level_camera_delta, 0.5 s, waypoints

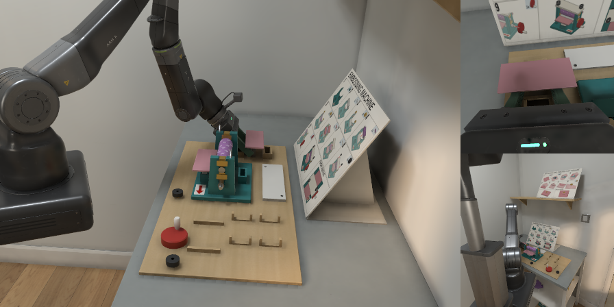R 75 571 1219, 70 72 -4, -6 0 -100, 52. Base. Camera 600, 1 44 90, 100 -3 0

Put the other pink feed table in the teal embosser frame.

R500500500500500500488 B500500500
